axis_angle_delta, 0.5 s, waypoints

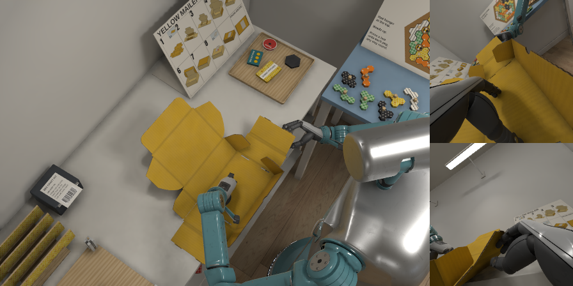R 396 -190 845, 39 90 -17, 77 -22 60, 20, tips 15 30 124, 21 66 125, 4 64 125. L 456 89 815, 2 -2 -100, -20 98 -3, 96, tips 15 11 122, 21 -106 124, 4 -106 125. Base. Camera 155 631 2365, 26 -39 -88, -82 -57 1

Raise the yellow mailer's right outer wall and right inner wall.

right position: 2.3 0.8 1.8; rotation: -0.62 -0.57 0.54 41.6; gripper: 4.2; thumb: 0.0 -1.0 0.0; index: 0.0 1.5 0.0; middle: 0.0 1.0 0.0
left position: -0.3 0.2 -1.1; rotation: 0.67 0.61 -0.42 1.0; gripper: 8.7; thumb: -0.2 -0.4 0.1; index: 0.1 0.1 0.1; middle: 0.1 0.5 0.1
base: 0.0 0.0 0.0
